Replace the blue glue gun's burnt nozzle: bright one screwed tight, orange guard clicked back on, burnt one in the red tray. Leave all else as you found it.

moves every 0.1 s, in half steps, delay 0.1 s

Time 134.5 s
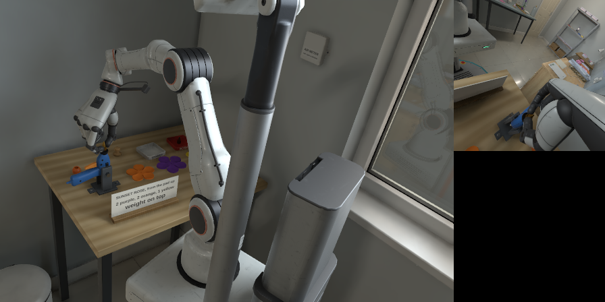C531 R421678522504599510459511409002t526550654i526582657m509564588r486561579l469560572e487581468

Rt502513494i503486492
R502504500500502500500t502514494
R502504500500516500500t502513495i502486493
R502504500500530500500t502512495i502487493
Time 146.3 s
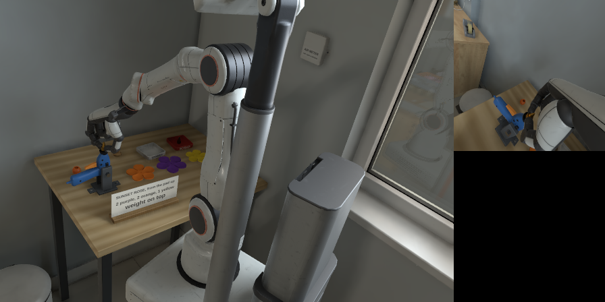C531 R422679522500600499414501551001t524551654i526582656m509563590r486559580l469559573e509567438

R502500498502530498500
R504500499502530500500
R504500499500530500500
R504500501500530498500
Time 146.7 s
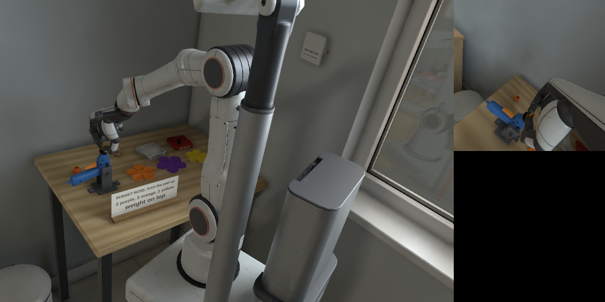C531 R422679522500600500429500570001t524551654i526582656m509564589r486560580l469560572e511566435

R504500501500530498500
R504500499500532498500
R504500499500536500500
R504500499500542500500
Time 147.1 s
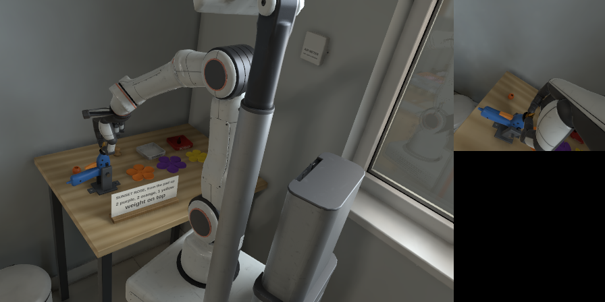C531 R422679522500600500447501585001t525551654i526582656m509564589r486560580l469560572e511566434

R504500499500548498500
R504500499502558498500
R502500498502574498500
R502500498500590498500
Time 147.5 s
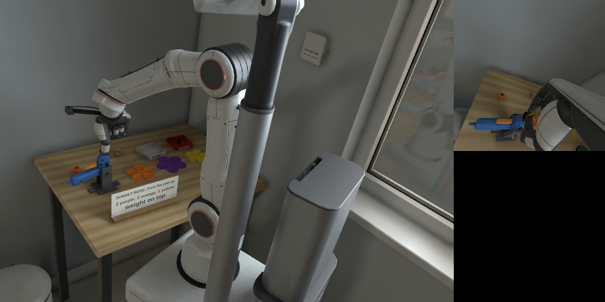C531 R423679521500600500481500598001t525551654i526582656m509564589r486560580l469560572e508567435

R502498498500596498500
R502498498500596498500
R500500498498600500500
R500500498498602500500
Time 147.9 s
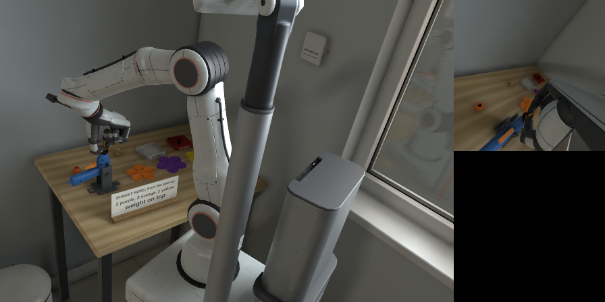C531 R423679521500600501550499587001t525550654i526581656m509564589r486560580l469560572e492570443

R500500498498606500500
R498500500498606500500
R498500500498606500500
R498500502498606502500
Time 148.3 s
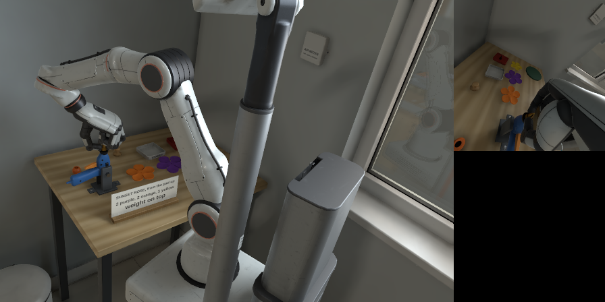C531 R422679520500600502597499525001t524550654i526581656m509564589r486560580l469560572e474581455

R500500502497606504500
R500500502497604504500
R500500502497602504500
R500500502497598504500
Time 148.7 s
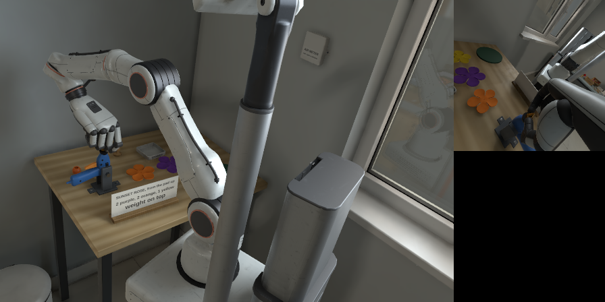C531 R422679520501600501585500447001t524550654i526581656m509564589r486560580l469560572e468592469

R500498502499594504500
R502498502499592504500
R502498502499574506500
R502498500499540506500
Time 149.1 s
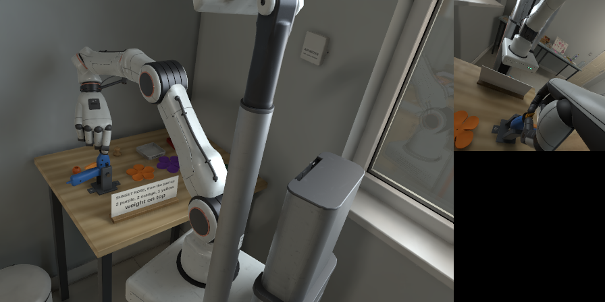C531 R421679521503600500528500404001t524550654i526581656m509564589r486560580l469560572e473593476

R502498500
R500498500501502504500
hold
Rt503514494i502488493r499501499
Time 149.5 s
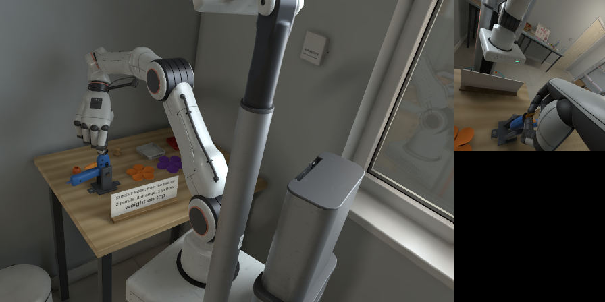C531 R421679521502600499510499401001t524550654i526581656m509564589r486560580l469560572e476591477

Rt503509496i502492496m500500499
Rt502505498i501496498
Rt500502499i500498499
R502498498500496500500t499500500i499500500m500500501r501500500
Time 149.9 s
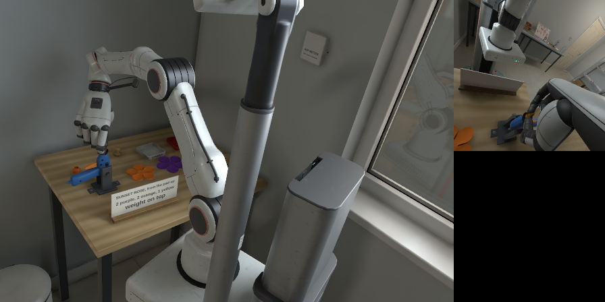C531 R421679521501600500510500400002t525550654i526582656m509564588r485561579l469560572e476591477

R502496498t500499500i500501500m500500501
R500494498500496500500t500499500i500501500
R502496498500468502500t500498500i500502500
R502498498500432502500t500496499i499505499m500500501r499499501l500500501
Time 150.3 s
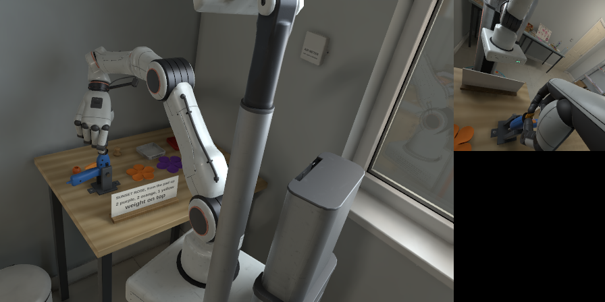C531 R421679521501600500513499401004t524548654i526583657m509564589r486561579l469560572e476591476

R501500496500412500500t500495500i499506499m500499507r499499502l500499502
R501500496502402498500t500497501i499504500m500497510r500497509l501497507
R503498496502400498500t500500501m500498511r500497507l501497509
R505498497501396496500m500500508r500499504l501499506
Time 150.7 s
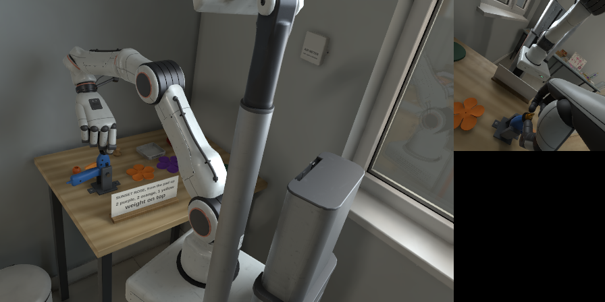C531 R421679521499600500560500420011t524544654i525589656m509563593r486560581l468559573e470593472

R504498499501392496500m500500503r500498504l500500504
R504498499500392498500m499500503r500500503
R506496499502394498500m499500503r500500503l500500502
R506496499502392498500r500500503l501500502
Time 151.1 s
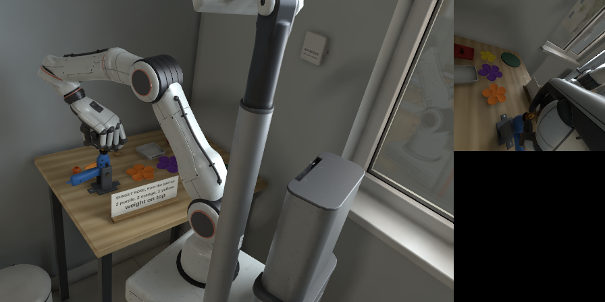C531 R422679520499600499599501487010t524545655i525590657m509561603r486556589l469557582e471585460

R504496499502394498500r500500503l501499501
R504498501502394500500i500499500l501499501
R504498503500396500500l501499501
R502498502500400500500r500501501
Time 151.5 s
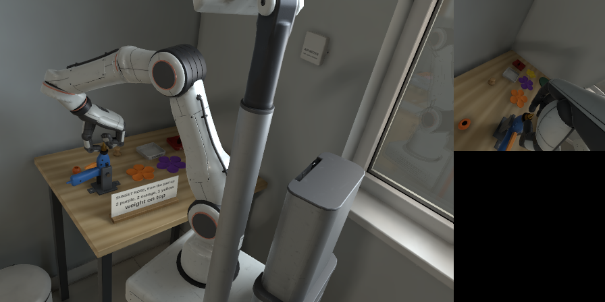C531 R423679521500600499571500571010t524545655i525590657m509561605r486556593l470556584e485574447

R502498500502402502500
R502498500501404504500
R504496501499410504500
R502496500500426502500
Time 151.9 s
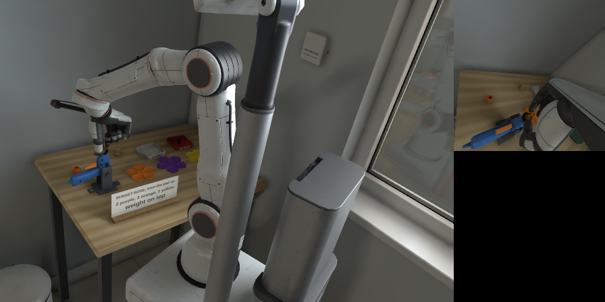C531 R423679521501600499502501600010t524545655i525590657m509561605r486557594l470556585e503567438

R502498500499440504500
R500498500499450504500
R502496502501458504500
R502498502500464502500
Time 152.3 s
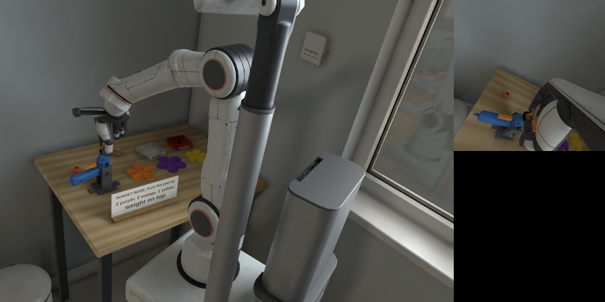C531 R423679521501600499455501589010t524545655i525590657m509561605r486557594l470556585e510566434

R502500500500466502500
R500498502499468504500
R500498500500470502500
R500498502500470502500
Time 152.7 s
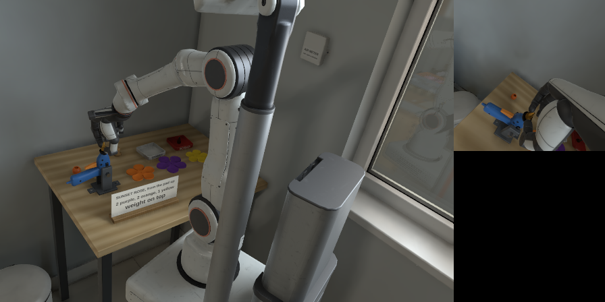C531 R423679522501600500433501574010t524545655i525590657m509561605r486557594l470556585e511566434

R500498500498470502500
R500498500498468502500
R500498500500464502500
R500498502500460502500
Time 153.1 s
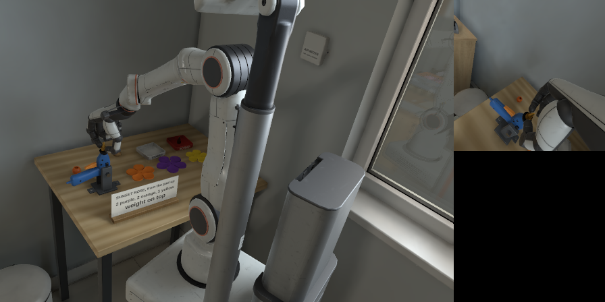C531 R422679522501600500417501556010t524545655i525590657m509561605r486557594l470556585e510566437

R500500500498456502500
R500498500498448502500
R500498500498442502500
R500500500498434502500
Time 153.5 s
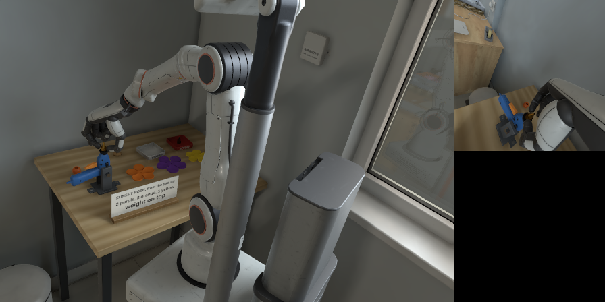C531 R422679522501600501403501525010t524545655i525590657m509561605r486557594l470556585e507567443

R500500500498422502500
R500500500498412500500
R500500500496400499500
R502502498496396497500
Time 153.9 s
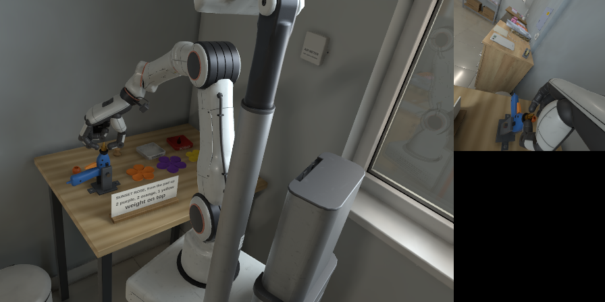C531 R421678522500600502406500467010t524545655i525590657m509561605r486557594l470556585e500572456

R502502498496398497500
R503500496496410497500
R502502498497452495500
R502500498497486495500
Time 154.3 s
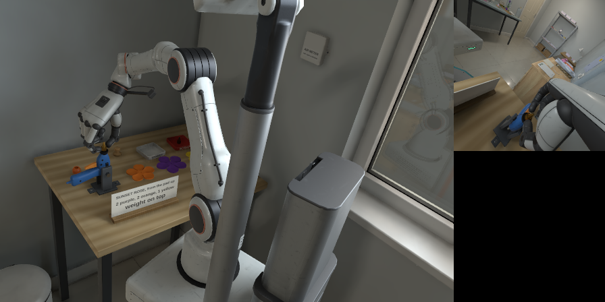C531 R421678522498600501454500411010t524545655i525590657m509561605r486557594l470556585e488582471

hold
hold
R502500500500502498500t500503500i500496500
R502502500t501505500i501495500
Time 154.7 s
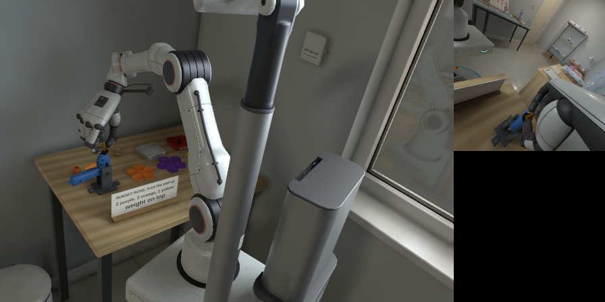C531 R421679521500600500459500409010t524545655i525590657m509561605r486557594l470556585e486584473

R500500498500502498500i501494500
R500500498500504500500t500503500i501494500
Rt500497500i501494500
R502500498500502500500t500500499i500497498
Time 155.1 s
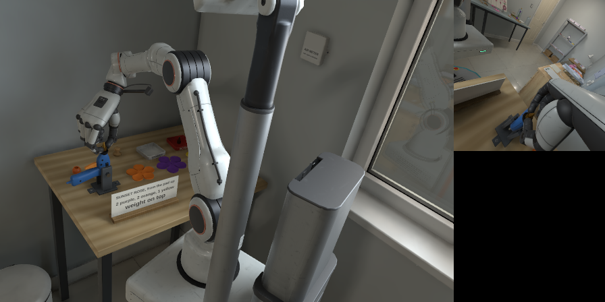C531 R421679522501600500458500409003t525549655i526584657m508561605r486557594l470556585e486584473

Rt501507496i501492495m500501497r500500497l500500497
R504502501502510500500t501514494i502487492m501500495r500500496l500500496
R504500501502548500500t502515493i503486492r500500496l501500496
R504498501502586500500t501514494i503485492m500500495r500500496l501501496
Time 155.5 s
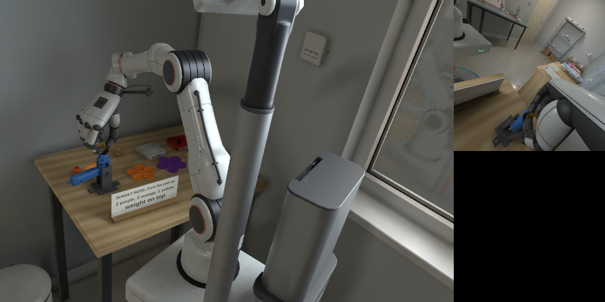C531 R421680521501600500456500410002t525549654i526582656m509562603r486557592l470556583e486583472

R504498503502600500500i502485493m500500495r500500496l501501496
R504498501502602502500r500500496
R504498501504598503500m500500496r499501496l500501497
R504498501504590501500m500500496r499501496l500501497
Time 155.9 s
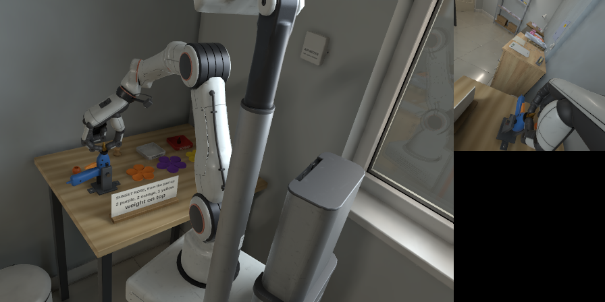C531 R422680522502600499411502454000t523550653i526581655m509562597r486557587l470557578e498573459

R504498501506580501500
R504500501506568501500t504514494i503486493m500501496r500501497l500501497
R506500501504560501500
R506500501504552501500
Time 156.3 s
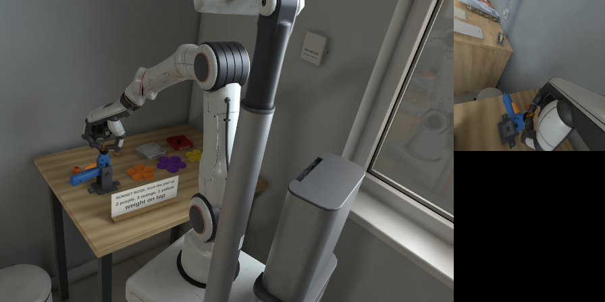C531 R422680522502600499403502523000t523550653i526581655m509562592r486558582l470558574e506568444

R504500499504544499500m500501498r500502498l500501499
R504500499502538498500
R504500499502534500500
R504500499502532500500r499502499
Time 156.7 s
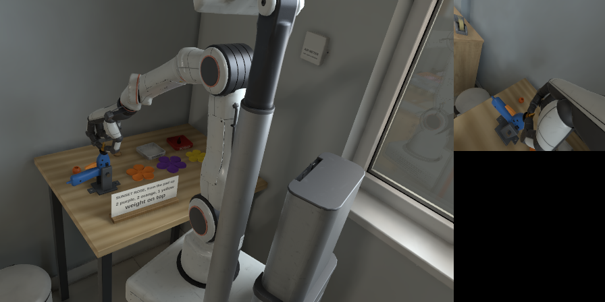C531 R422680522501600499415501553000t524550653i527581656m509563589r486559580l469559573e509567438

R504500499502530498500
R504500499502530498500
R504500499500530498500
R504500499500530498500
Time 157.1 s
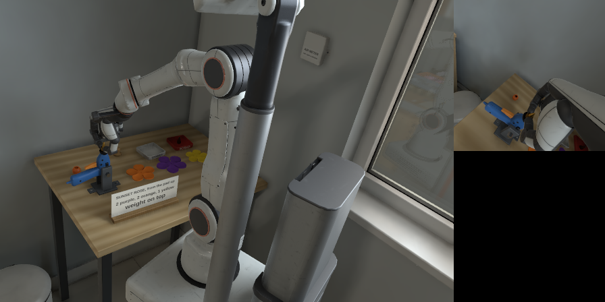C531 R422679522501600500433500574001t524550653i527581656m509564589r486561579l469559572e511566435

R504500499500534498500
R504500499502538500500
R504500499502544500500
R504500499500550498500
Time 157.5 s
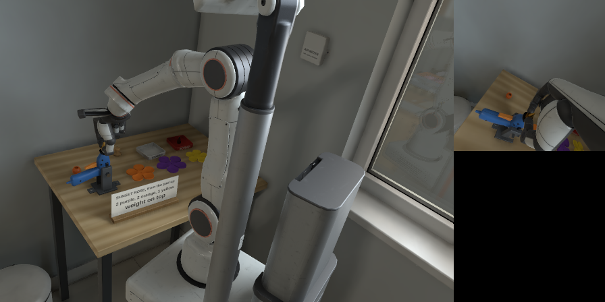C531 R422680522500600500454500589001t525550653i527581656m509564589r486561579l469559572e510566434

R504500499500562498500
R502500498502578498500
R502500498502590498500
R500498498502596498500
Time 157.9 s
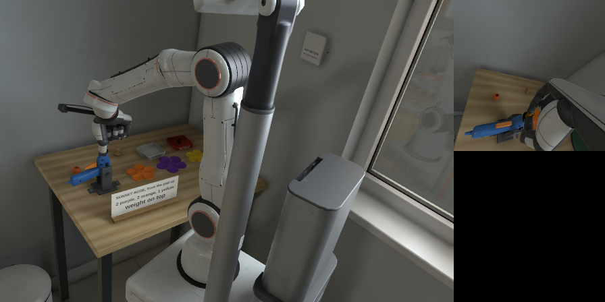C531 R423680521500600500491500600001t525550654i527581656m509564589r486561579l469559572e504567437

R500498498500598498500
R500498498498600500500
R500498498498604500500
R498498498498606498500
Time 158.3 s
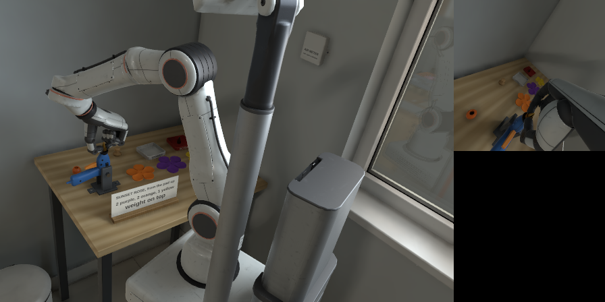C531 R423680521500600501561499579001t525550654i527580656m509564589r486561579l469559572e486573446

R498498500498608500500
R498498500498604502500
R498500502498606502500t503515493i501487493
R498500502498606502500
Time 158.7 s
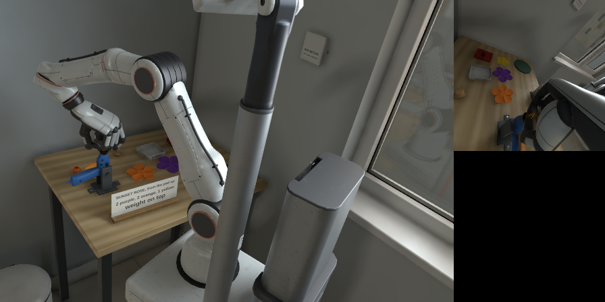C531 R422680520501600501600499501001t524550654i527580656m509564589r485561579l469559572e470585459

R498498502498606502500
R500498502499600504500
R500498502499598504500
R500498502499594504500
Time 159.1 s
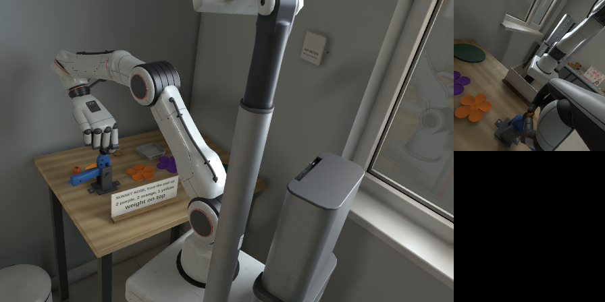C531 R422680520502600501570499429001t524550654i526581656m509564589r485561579l469559572e468594472

R502498502499590504500
R502498502499568506500
R500498500499532506500
R500498500
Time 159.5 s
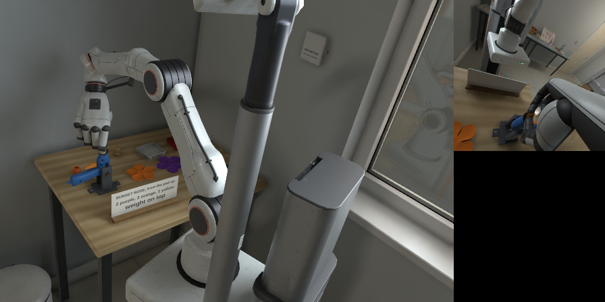C531 R421680521503600500514500401001t524550654i526580656m509564589r485561579l469559572e475592477

hold
Rt504513494i502489495
Rt503509496i501493497l500500499
Rt503506497i501496498
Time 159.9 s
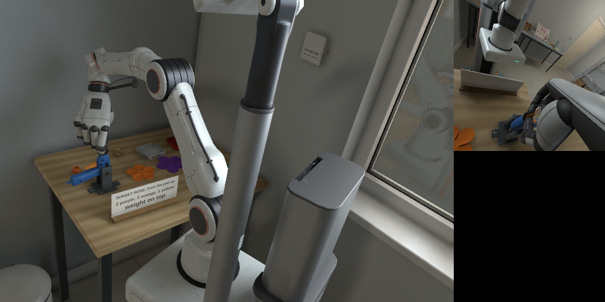C531 R421680521502600500510500401001t524550654i526581656m509564589r485561579l469559572e476592477

Rt503507497i501495498l501500500
Ri501495498
Rt502507497
hold
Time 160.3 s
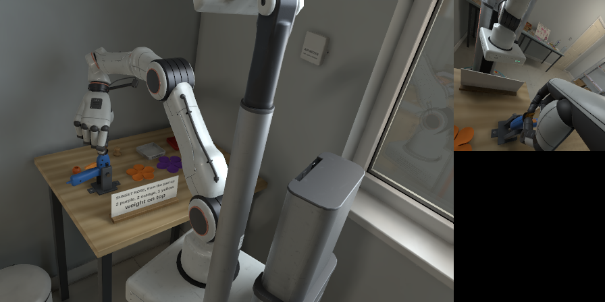C531 R421680521501600500510500401002t525550654i526581656m509564589r485561579l469560572e476591477

hold
Rt500503499i500497499
R500498500500498500500t501500500i500499500l500500501
R502496500t500499500i500501500l500500501
R502496500500492502500t500498500i500501500l501500500
R502496498500460502500t500498500i500502500l501500500
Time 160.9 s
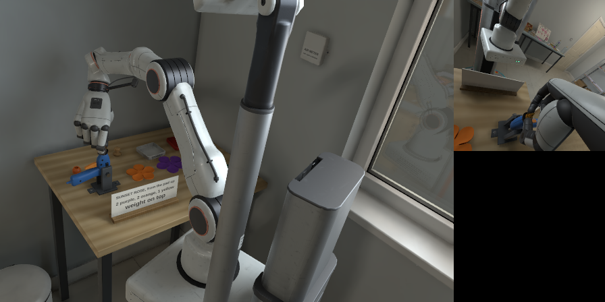C531 R421679521501600500512500401004t525548654i526583657m509564589r485562579l468560572e476592477

R502498498500426500500t500497500i500502499
R500498498500412498500t500497500i500505499m500499506r500497504l501497503
R501498496500404498500i499506499m500499508r500498504l500498503
R501500496500402498500i499503500m500501510r500497509l501497508
